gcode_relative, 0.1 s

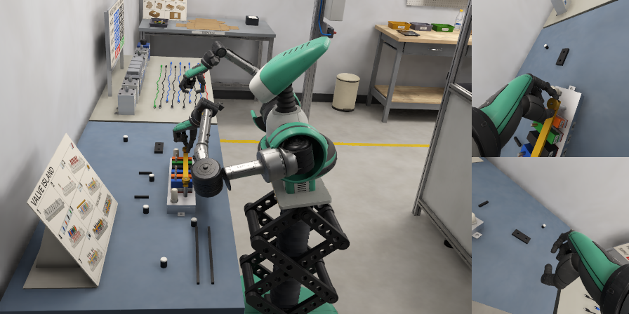R 379 -418 225, 0 2 -100, 100 0 0, 16, tips 17 25 106, 17 68 108, 7 44 74, -10 40 66, -21 39 59. L 402 -127 108, 0 0 -100, -76 65 0, 5, tips 4 -30 124, 28 -56 125, 7 -44 70, -10 -42 62, -21 -41 57. Base. Camera 421 1564 897, -11 -89 -44, -99 9 7

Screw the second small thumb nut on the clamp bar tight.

T1 G91 G1 X0.0 Y0.0 Z0.0 A0.0 B0.0 C0.0 S15.9
T2 G91 G1 X0.0 Y0.0 Z0.0 A0.0 B0.0 C0.0 S2.5
T2 M100 (thumb) -5.8 9.6 1.5
T2 M100 (index) 5.1 -8.6 3.1
